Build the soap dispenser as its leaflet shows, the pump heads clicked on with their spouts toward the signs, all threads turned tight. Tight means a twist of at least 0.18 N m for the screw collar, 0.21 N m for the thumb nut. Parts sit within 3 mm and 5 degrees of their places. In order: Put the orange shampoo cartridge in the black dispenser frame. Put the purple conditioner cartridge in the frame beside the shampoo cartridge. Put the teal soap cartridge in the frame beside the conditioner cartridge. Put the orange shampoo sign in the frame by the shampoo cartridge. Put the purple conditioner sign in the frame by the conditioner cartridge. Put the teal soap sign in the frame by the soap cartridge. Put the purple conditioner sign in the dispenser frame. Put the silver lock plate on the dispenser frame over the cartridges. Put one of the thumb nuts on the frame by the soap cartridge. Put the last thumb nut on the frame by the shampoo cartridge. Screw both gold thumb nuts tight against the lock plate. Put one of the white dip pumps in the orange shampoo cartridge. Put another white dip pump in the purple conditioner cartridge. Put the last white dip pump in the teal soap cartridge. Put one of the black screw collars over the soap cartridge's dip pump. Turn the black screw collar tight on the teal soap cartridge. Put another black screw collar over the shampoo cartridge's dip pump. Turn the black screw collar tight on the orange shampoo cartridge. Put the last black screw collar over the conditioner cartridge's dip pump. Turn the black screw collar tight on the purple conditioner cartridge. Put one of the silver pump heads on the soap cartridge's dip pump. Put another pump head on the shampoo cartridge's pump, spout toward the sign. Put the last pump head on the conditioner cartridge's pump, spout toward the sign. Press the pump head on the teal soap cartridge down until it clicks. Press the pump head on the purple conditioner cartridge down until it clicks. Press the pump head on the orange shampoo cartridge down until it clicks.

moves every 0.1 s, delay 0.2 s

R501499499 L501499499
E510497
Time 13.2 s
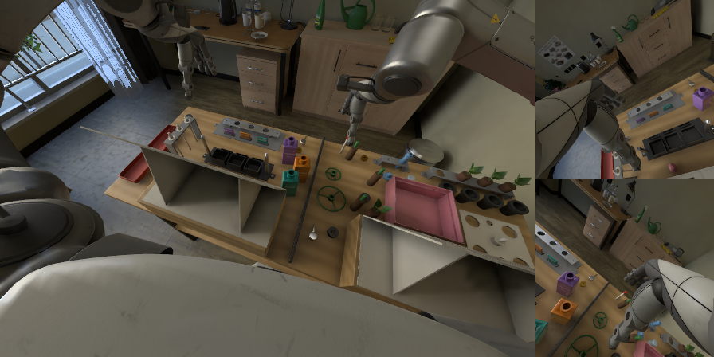C557 R554583346500600500523500597104t509490633i525612635m507613635r489613631e630543291 L457563365500600500477500403104t509510633i525388635m506387635r489387631e371538316 E513557

E534490
R500499498 L500499498 E567479
E600469
E623462
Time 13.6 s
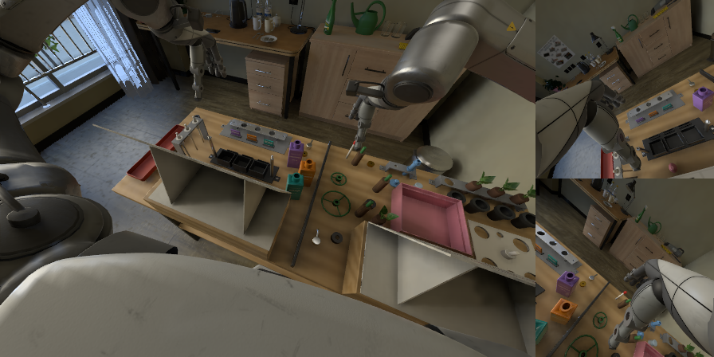C556 R562583341500600500530500595104t509490633i525612635m507613635r489613631e634543280 L467564368500600500470500405104t509510633i525388635m506387635r489387631e378539325 E517556

E631460
E622463
E597471
E561482
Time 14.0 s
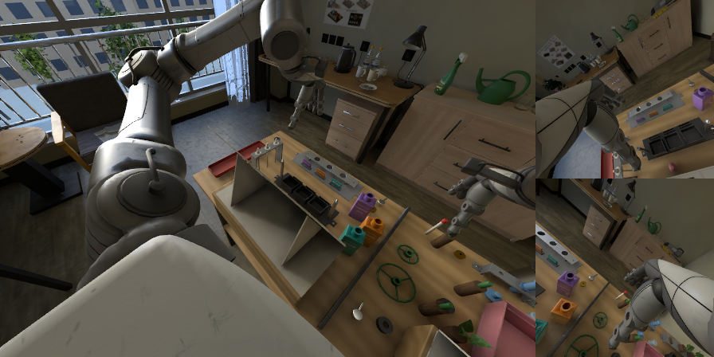C547 R607586294500600500572500569104t509490633i525612635m507613635r489613631e641546207 L537567364500600500428500431104t509510633i525388635m506387635r489387631e438542369 E546547

hold
hold
hold
hold
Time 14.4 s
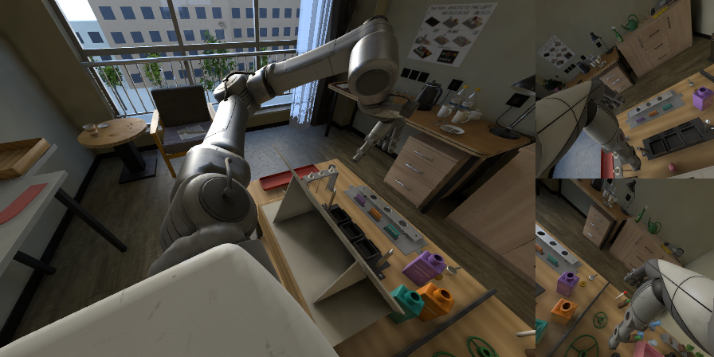C542 R621588262500600500588500547104t509490633i525612635m507613635r489613631e630548169 L571569348500600500412500453104t509510633i525388635m506387635r489387631e478543380 E562542

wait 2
R499489499
R499477499
R500462499
R500452498
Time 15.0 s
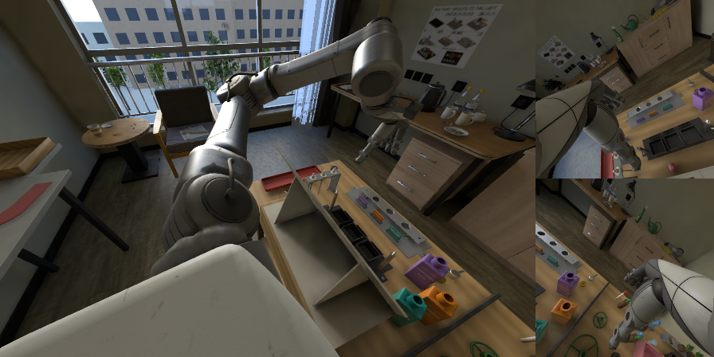C542 R621586261500600500588500547104t509490633i525612635m507613635r489613631e629547168 L572569347500600500412500453104t509510633i525388635m506387635r489387631e479543380 E562542

R499448499
R499450499e496469504
R499460499e495470501
R499473498e496479499
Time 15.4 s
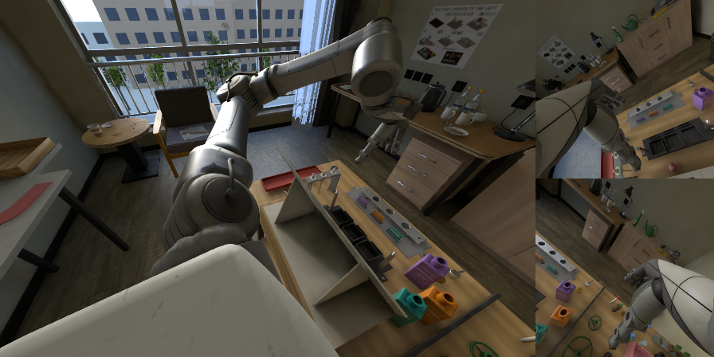C542 R621568261500600500588500547104t509490633i525612635m507613635r489613631e628537169 L572569347500600500412500453104t509510633i525388635m506387635r489387631e479543380 E562542

R500487498e498490500
R500496499
hold
hold
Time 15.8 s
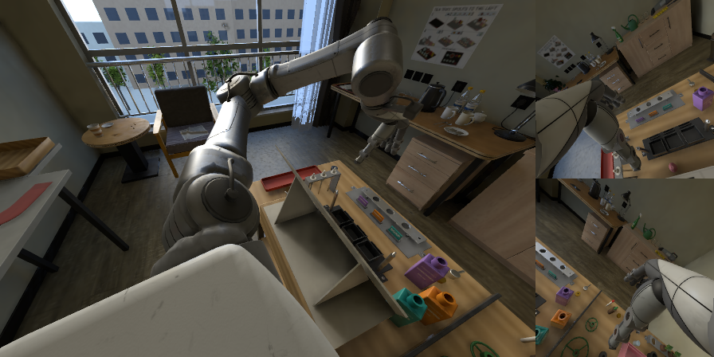C542 R621555261500600500588500547104t509490633i525612635m507613635r489613631e627527169 L572569347500600500412500453104t509510633i525388635m506387635r489387631e479543380 E562542

hold
hold
R499499497
R498499497
hold
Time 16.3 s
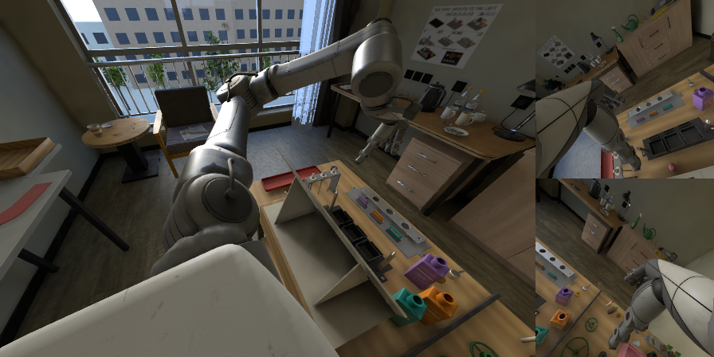C542 R621556261500600500588500547104t509490633i525612635m507613635r489613631e627527170 L572569347500600500412500453104t509510633i525388635m506387635r489387631e479543380 E562542

hold
hold
R500497498 L499497499
R500490498e500493500 L499490498e503493500
R499482498e500485501 L499481498e503485500
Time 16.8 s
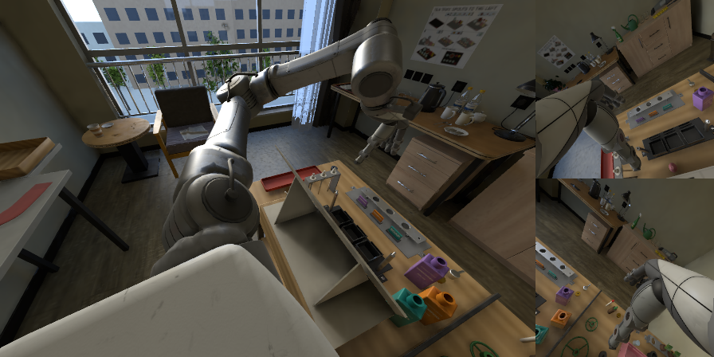C542 R621556261500600500588500547104t509490633i525612635m507613635r489613631e627527169 L572569347500600500412500453104t509510633i525388635m506387635r489387631e479543380 E562542

R499475498e500479501 L499475498e504480500
R499474499e500478501 L499474499e504479500
R499477499e500480501 L500477499e503480500
R499482499e501484501 L500482499e502483500
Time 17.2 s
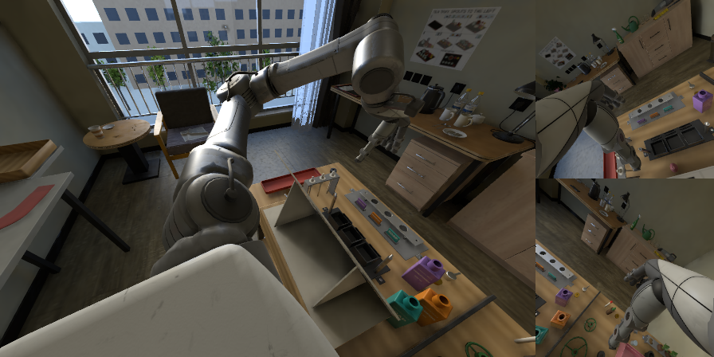C542 R621554261500600500588500547104t509490633i525612635m507613635r489613631e626526169 L572567347500600500412500453104t509510633i525388635m506387635r489387631e479543380 E562542

R499485499e501485500 L499485499e501485500
R499490498e501489500 L499490498e501488500
R499496498e501496500 L499496498
hold
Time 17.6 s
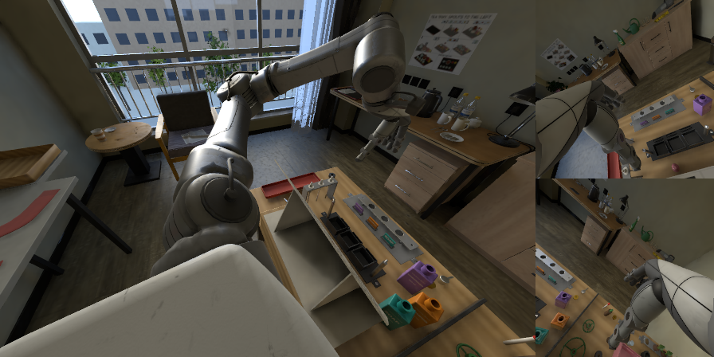C542 R621554261500600500588500547104t509490633i525612635m507613635r489613631e626526169 L572567347500600500412500453104t509510633i525388635m506387635r489387631e479543380 E562542

hold
hold
hold
B500502500
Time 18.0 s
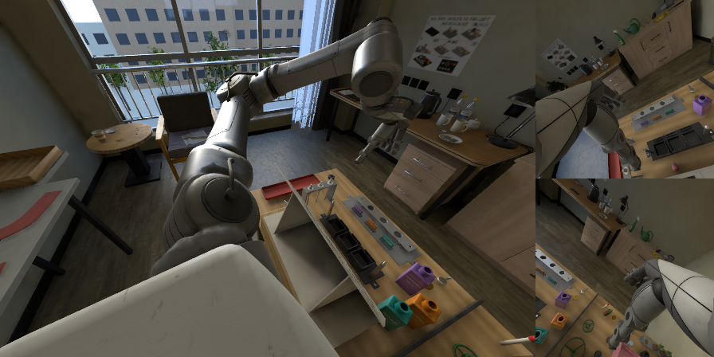C542 R621555261500600500588500547104t509490633i525612635m507613635r489613631e626527169 L572569347500600500412500453104t509510633i525388635m506387635r489387631e479543380 E562542

B499506499
B497512498
B496519498
B495525498
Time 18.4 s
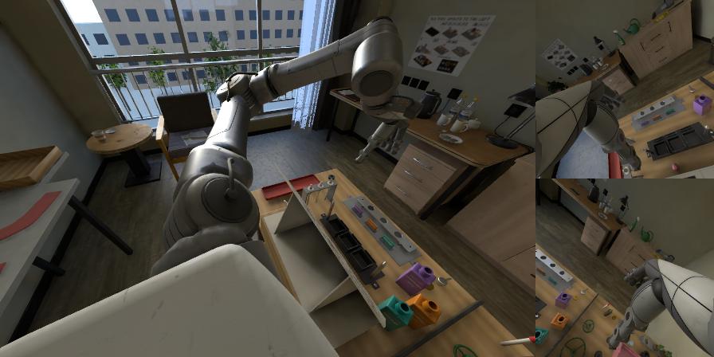C542 R621555261500600500588500547104t509490633i525612635m507613635r489613631e626526170 L572568347500600500412500453104t509510633i525388635m506387635r489387631e478543380 E562542

B493531497
B492537496
B491542495
B490546495
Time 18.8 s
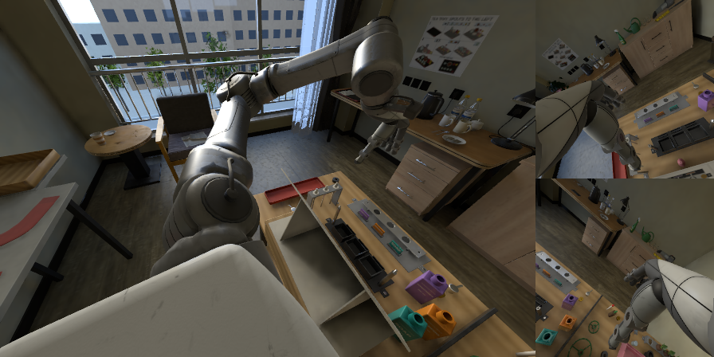C542 R621555261500600500588500547104t509490633i525612635m507613635r489613631e626526170 L572568347500600500412500453104t509510633i525388635m506387635r489387631e478543380 E562542

B489551494
B489555494
B488559493
B487562493
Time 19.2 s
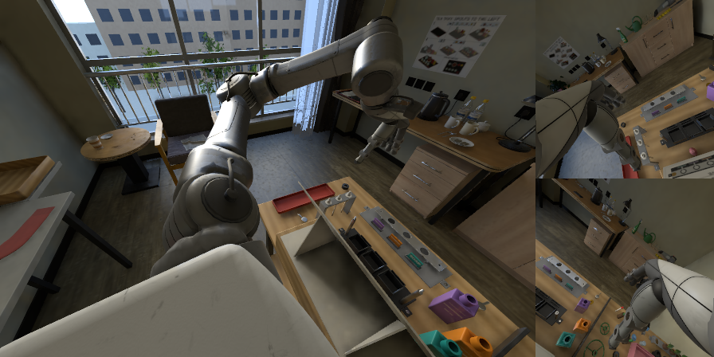C542 R621555261500600500588500547104t509490633i525612635m507613635r489613631e626526170 L572568347500600500412500453104t509510633i525388635m506387635r489387631e478543380 E562542

B487565493
B486567493
B486568493
B486569493
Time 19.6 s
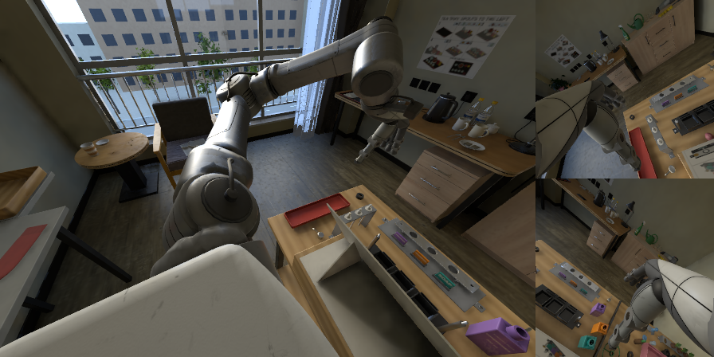C542 R621555261500600500588500547104t509490633i525612635m507613635r489613631e626526170 L572568347500600500412500453104t509510633i525388635m506387635r489387631e478543380 E562542

B486569492
B486569492
B486568492
B486567493
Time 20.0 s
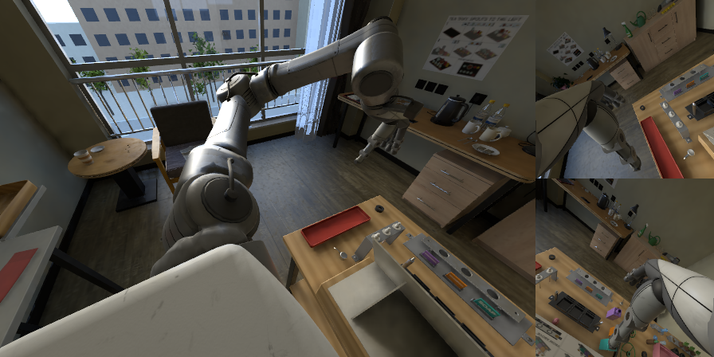C542 R621555261500600500588500547104t509490633i525612635m507613635r489613631e627526169 L572569347500600500412500453104t509510633i525388635m506387635r489387631e479543380 E562542

B486565493
B487562493
B488559493
B489556494
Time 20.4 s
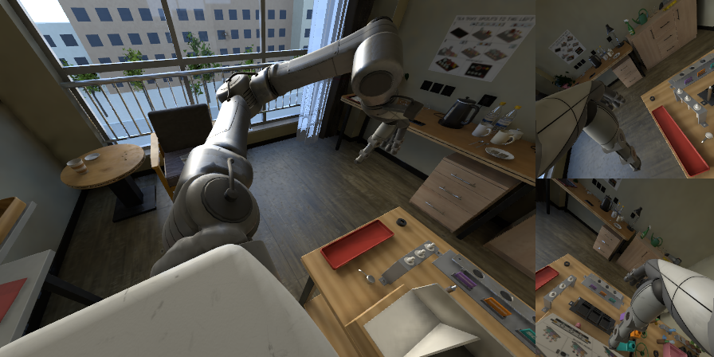C542 R621555261500600500588500547104t509490633i525612635m507613635r489613631e627526169 L572569347500600500412500453104t509510633i525388635m506387635r489387631e479543379 E562542

B489552495
B490547495
B491541495
B492536496
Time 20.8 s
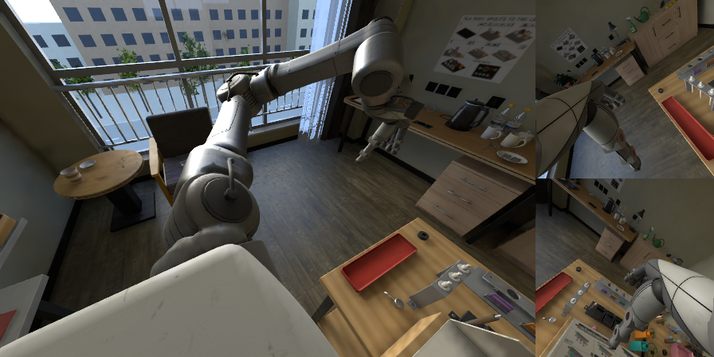C542 R621555261500600500588500547104t509490633i525612635m507613635r489613631e627526169 L572569347500600500412500453104t509510633i525388635m506387635r489387631e479543379 E562542

B493531497
B495526497
B496519497
B498513499
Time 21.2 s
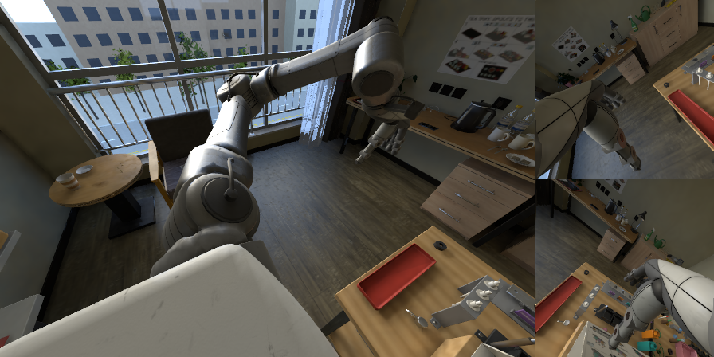C542 R621555260500600500588500547104t509490633i525612635m507613635r489613631e627527169 L572568347500600500412500453104t509510633i525388635m506387635r489387631e479543379 E562542

B499506500
B500503498
B500505493
B500511486
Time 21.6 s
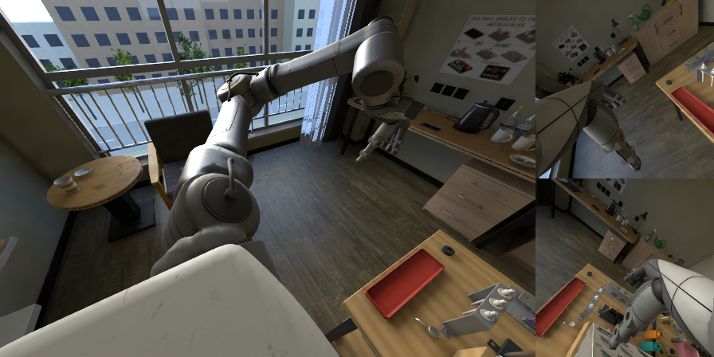C542 R621555260500600500588500547104t509490633i525612635m507613635r489613631e627526168 L572569347500600500412500453104t509510633i525388635m506387635r489387631e480543379 E562542

B500517479
B500523473
B501528466
B501533460
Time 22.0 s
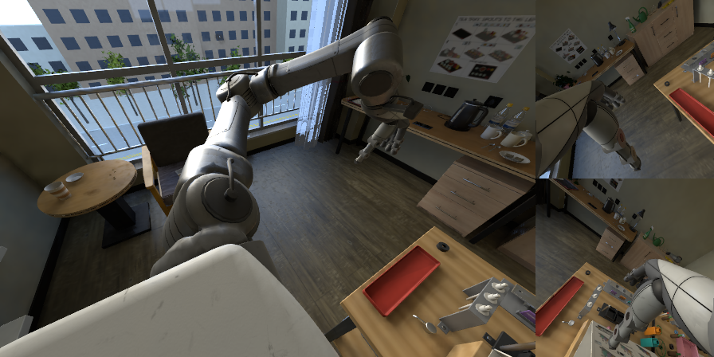C542 R621555261500600500588500547104t509490633i525612635m507613635r489613631e626527170 L572568348500600500412500453104t509510633i525388635m506387635r489387631e478543381 E562542

B502538454
B502542448
B502547442
B503551438
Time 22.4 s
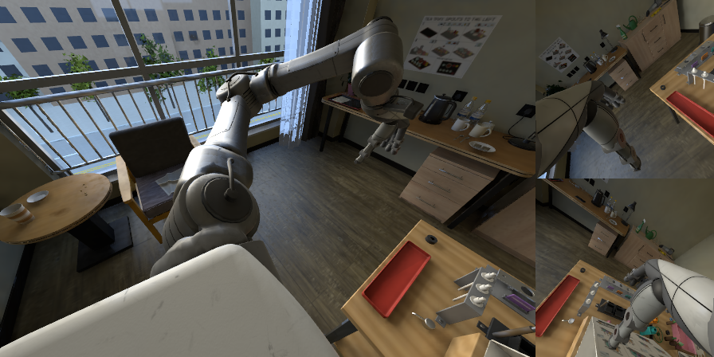C542 R621555261500600500588500547104t509490633i525612635m507613635r489613631e626527170 L572568347500600500412500453104t509510633i525388635m506387635r489387631e479543380 E562542

B504555433
B504557429
B504561425
B504563423
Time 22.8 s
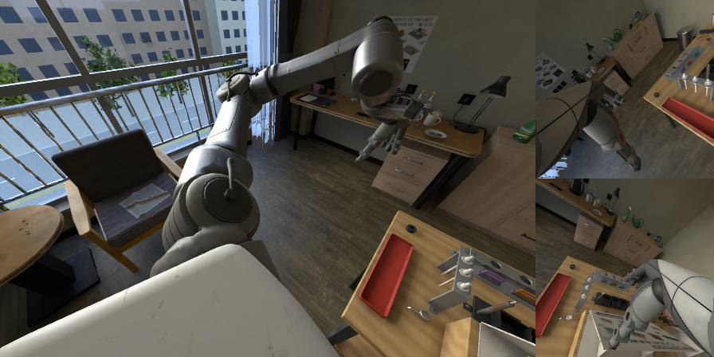C542 R621555261500600500588500547104t509490633i525612635m507613635r489613631e627527170 L572568348500600500412500453104t509510633i525388635m506387635r489387631e479543380 E562542

B504565420
B505567417
B505569416
B506570415
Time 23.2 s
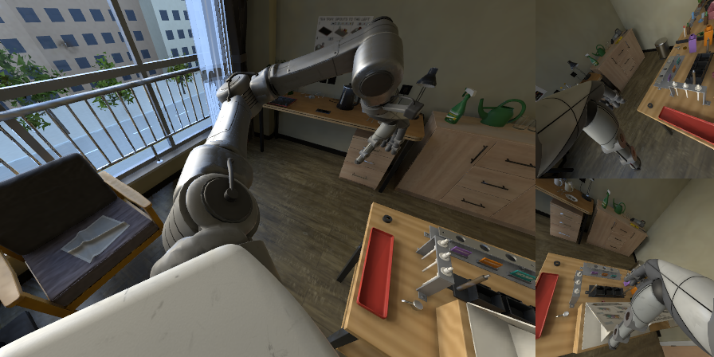C542 R621555261500600500588500547104t509490633i525612635m507613635r489613631e627527170 L572568348500600500412500453104t509510633i525388635m506387635r489387631e479543380 E562542

B506570415
B506569415
B505569415
B505567417
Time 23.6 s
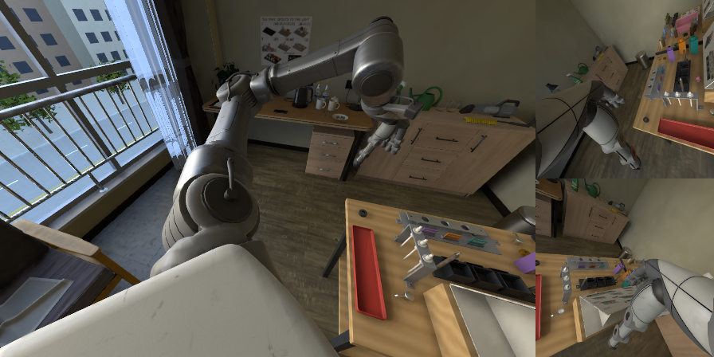C542 R621555261500600500588500547104t509490633i525612635m507613635r489613631e627527169 L572568348500600500412500453104t509510633i525388635m506387635r489387631e479543380 E562542

B505565419
B505564421
B504562424
B503559429
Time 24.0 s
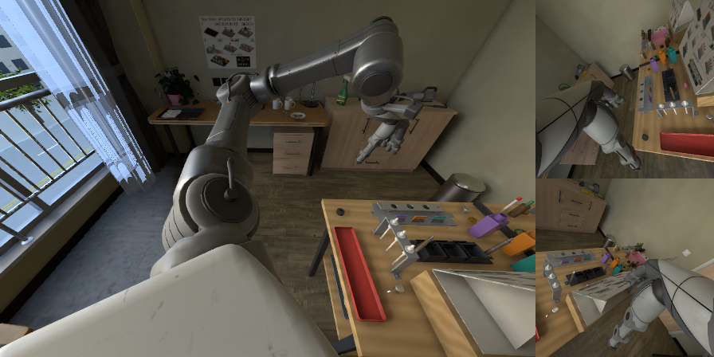C542 R621555261500600500588500547104t509490633i525612635m507613635r489613631e627527169 L572569347500600500412500453104t509510633i525388635m506387635r489387631e479543380 E562542

B503556432
B503552436
B503548440
B502544446
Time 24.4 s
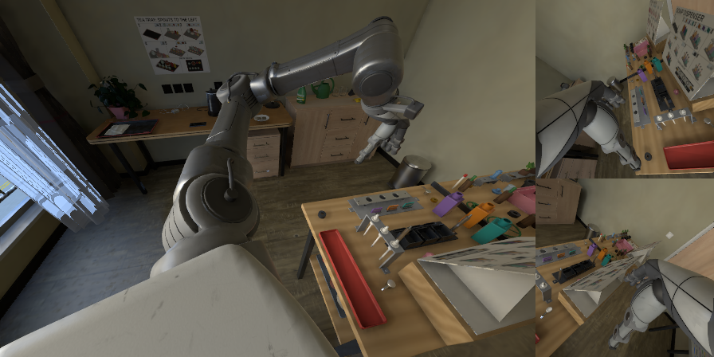C542 R621555261500600500588500547104t509490633i525612635m507613635r489613631e627527169 L572569347500600500412500453104t509510633i525388635m506387635r489387631e479543379 E562542

B502539452
B502535458
B501530464
B500524470
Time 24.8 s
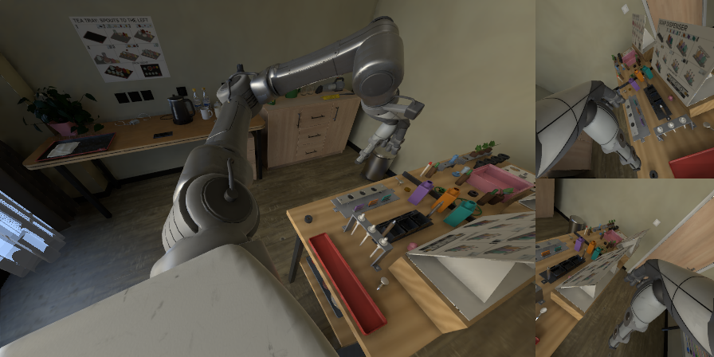C542 R621555261500600500588500547104t509490633i525612635m507613635r489613631e627527169 L572569347500600500412500453104t509510633i525388635m506387635r489387631e479543379 E562542

B500518477
B500513484
B500508491
B500504496
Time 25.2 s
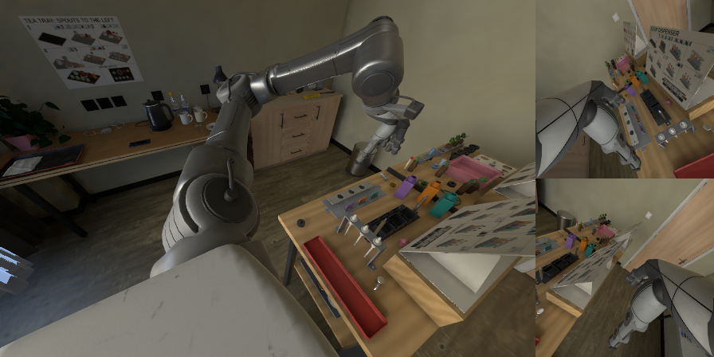C542 R621555260500600500588500547104t509490633i525612635m507613635r489613631e627526168 L572569347500600500412500453104t509510633i525388635m506387635r489387631e479543379 E562542

B500506500
B500514501
B500524501
B500533501
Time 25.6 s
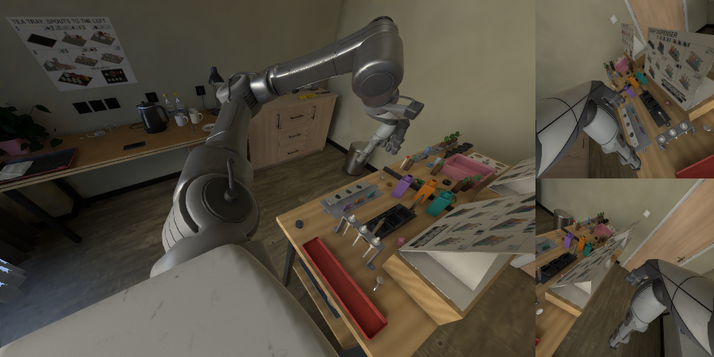C542 R621555261500600500588500547104t509490633i525612635m507613635r489613631e626526170 L572568347500600500412500453104t509510633i525388635m506387635r489387631e478543380 E562542

B500540501
B500547501
B500553502
B500558502
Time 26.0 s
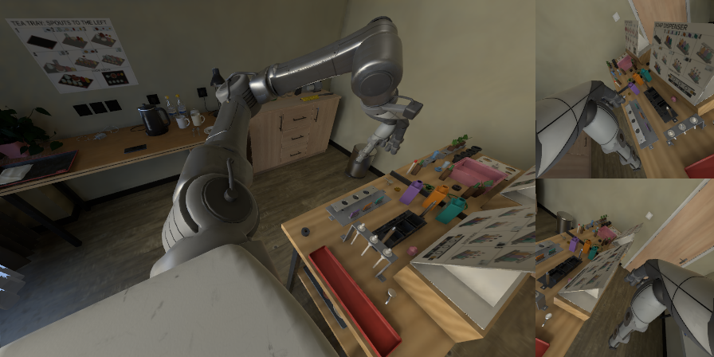C542 R621555261500600500588500547104t509490633i525612635m507613635r489613631e626526170 L572568348500600500412500453104t509510633i525388635m506387635r489387631e478543380 E562542

B500561502
B500564502
B500565502
B500566502
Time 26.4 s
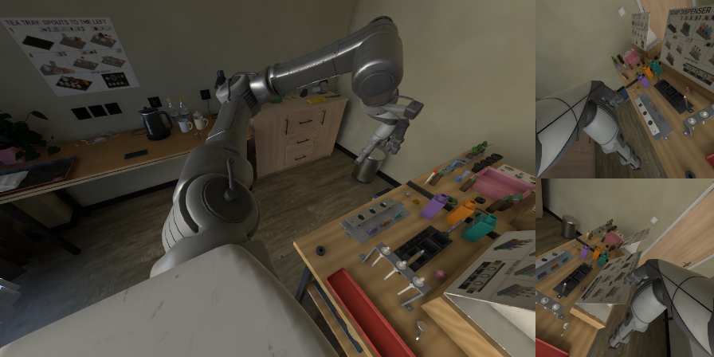C542 R621555261500600500588500547104t509490633i525612635m507613635r489613631e626526170 L572568347500600500412500453104t509510633i525388635m506387635r489387631e478543380 E562542

B500564502
B500562502
B500559501
B500555501
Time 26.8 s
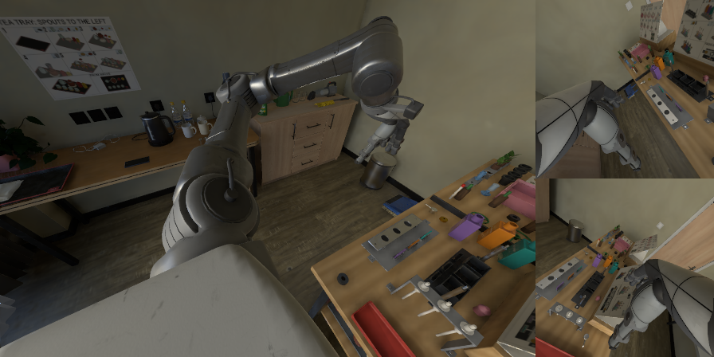C542 R621555261500600500588500547104t509490633i525612635m507613635r489613631e627526169 L572569347500600500412500453104t509510633i525388635m506387635r489387631e479543379 E562542

B500549501
B500541502
B500534501
B500527501
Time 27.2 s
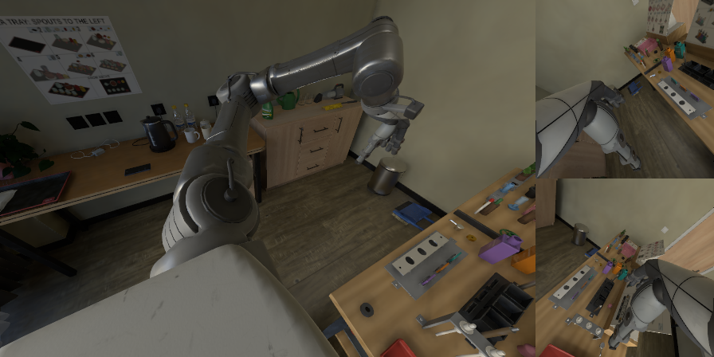C542 R621555260500600500588500547104t509490633i525612635m507613635r489613631e627526168 L572569347500600500412500453104t509510633i525388635m506387635r489387631e479543379 E562542

B500518501
B500509500
B500504498
B500505493
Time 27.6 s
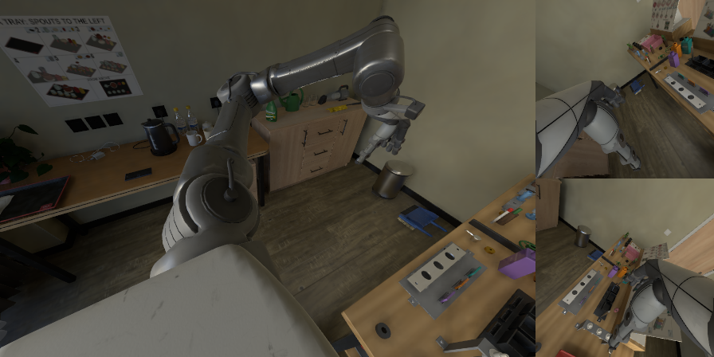C542 R621555260500600500588500547104t509490633i525612635m507613635r489613631e627526168 L572569347500600500412500453104t509510633i525388635m506387635r489387631e480543379 E562542

B500510486
B499516479
B499522473
B500527466
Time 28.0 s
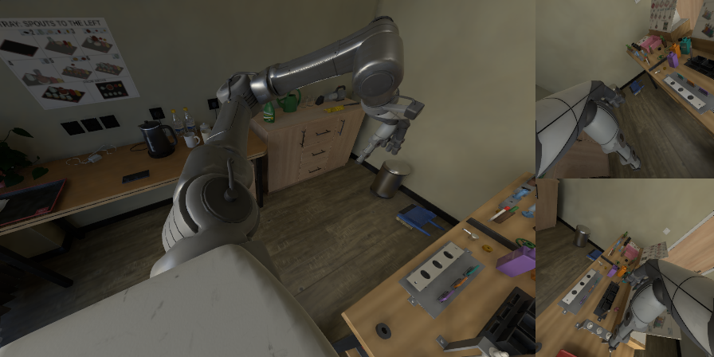C542 R621555261500600500588500547104t509490633i525612635m507613635r489613631e626527170 L572568347500600500412500453104t509510633i525388635m506387635r489387631e478543381 E562542

B500532459
B500536453
B501540448
B501545442
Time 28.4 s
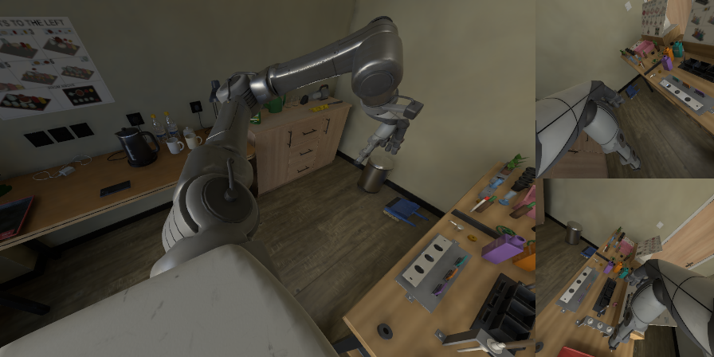C542 R621555261500600500588500547104t509490633i525612635m507613635r489613631e627526169 L572568347500600500412500453104t509510633i525388635m506387635r489387631e479543380 E562542

B501549438
B501552433
B502555429
B502559425
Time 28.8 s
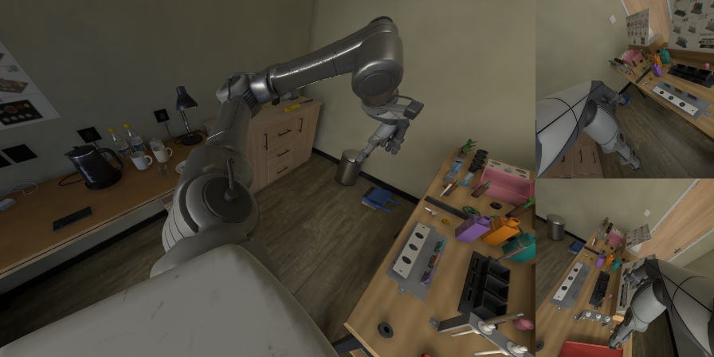C542 R621555261500600500588500547104t509490633i525612635m507613635r489613631e626527170 L572568348500600500412500453104t509510633i525388635m506387635r489387631e478543380 E562542

B502561422
B503562419
B503564417
B503565416
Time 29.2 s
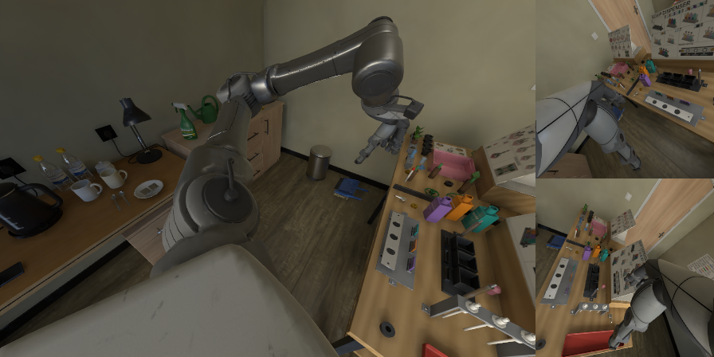C542 R621555261500600500588500547104t509490633i525612635m507613635r489613631e627527170 L572569348500600500412500453104t509510633i525388635m506387635r489387631e479543380 E562542

B503566415
B503566414
B503566414
B503566415
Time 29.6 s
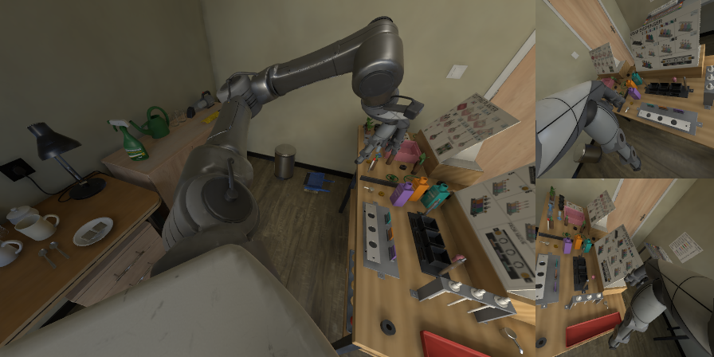C542 R621555261500600500588500547104t509490633i525612635m507613635r489613631e627527170 L572568348500600500412500453104t509510633i525388635m506387635r489387631e479543380 E562542

B502565418
B502563420
B502560422
B502558424
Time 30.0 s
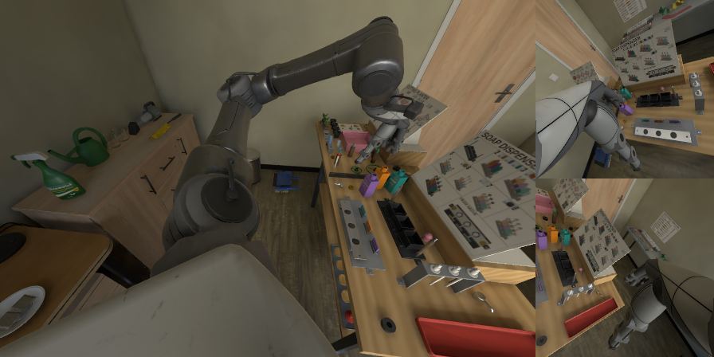C542 R621555261500600500588500547104t509490633i525612635m507613635r489613631e627527169 L572569347500600500412500453104t509510633i525388635m506387635r489387631e479543380 E562542

B502555429
B502552433
B501548437
B501545441
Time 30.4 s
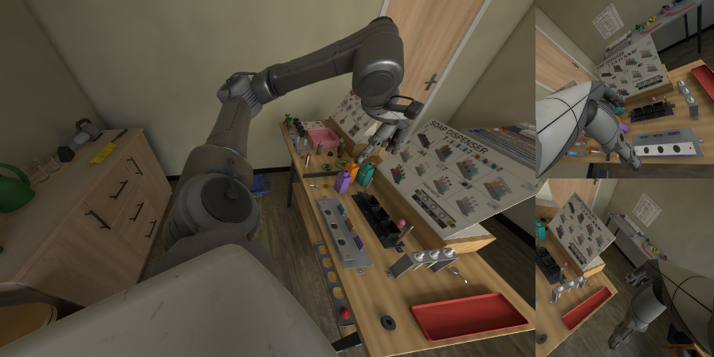C542 R621555261500600500588500547104t509490633i525612635m507613635r489613631e627527169 L572569347500600500412500453104t509510633i525388635m506387635r489387631e479543380 E562542

B501541448
B500536454
B500531459
B500527465
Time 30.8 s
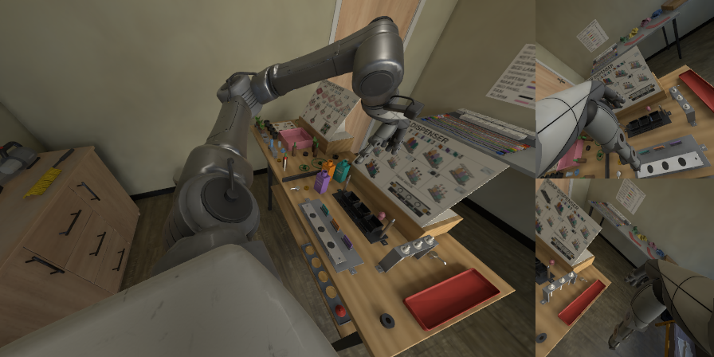C542 R621555261500600500588500547104t509490633i525612635m507613635r489613631e627527169 L572569347500600500412500453104t509510633i525388635m506387635r489387631e479543380 E562542

B500522473
B500516479
B500511486
B500506493
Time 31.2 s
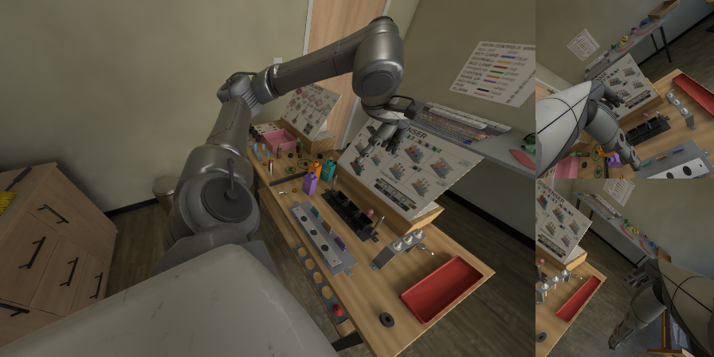C542 R621555261500600500588500547104t509490633i525612635m507613635r489613631e627526169 L572569347500600500412500453104t509510633i525388635m506387635r489387631e479543379 E562542

B500503498
B500506500
B501513500
B502520500
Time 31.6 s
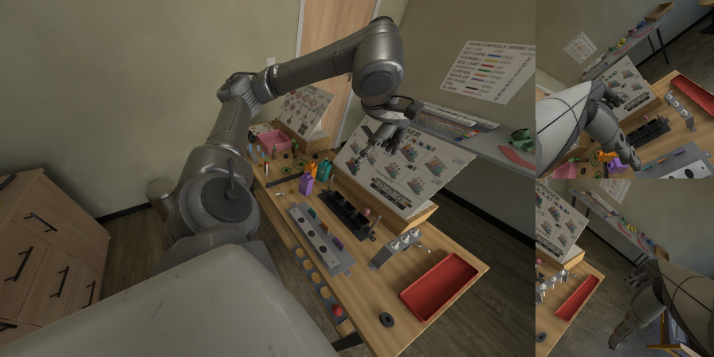C542 R621555261500600500588500547104t509490633i525612635m507613635r489613631e626526169 L572569347500600500412500453104t509510633i525388635m506387635r489387631e479543379 E562542

B503526500
B504533500
B504539500
B504544500
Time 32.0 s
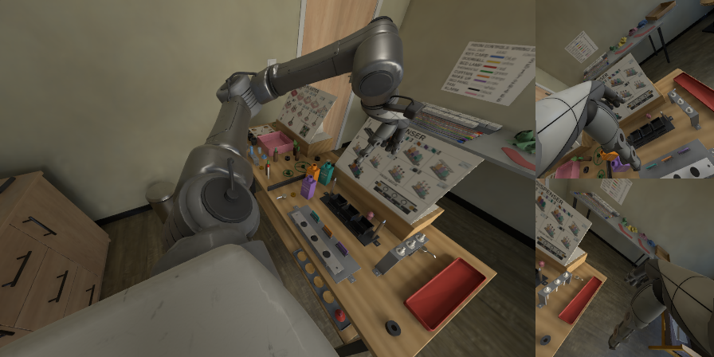C542 R621555261500600500588500547104t509490633i525612635m507613635r489613631e626527170 L572568348500600500412500453104t509510633i525388635m506387635r489387631e478543381 E562542

B505549500
B506553500
B506557500
B506560500
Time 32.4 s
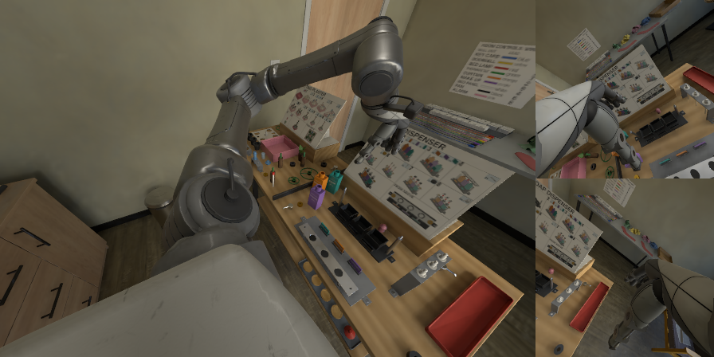C542 R621555261500600500588500547104t509490633i525612635m507613635r489613631e626526170 L572568347500600500412500453104t509510633i525388635m506387635r489387631e478543380 E562542

B507563500
B507566500
B507567500
B507569500
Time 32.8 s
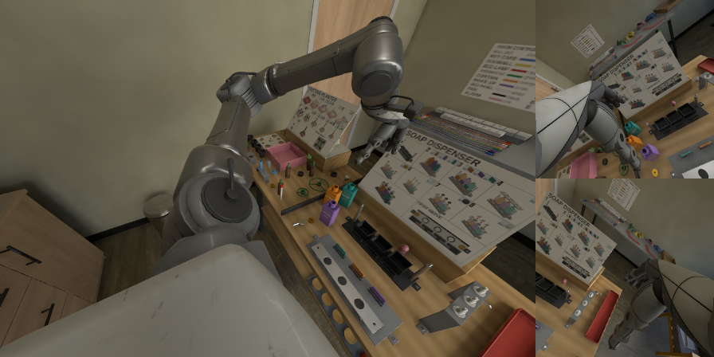C542 R621555261500600500588500547104t509490633i525612635m507613635r489613631e626526170 L572568347500600500412500453104t509510633i525388635m506387635r489387631e478543380 E562542

B507569500
B507569500
B507567499
B507565500
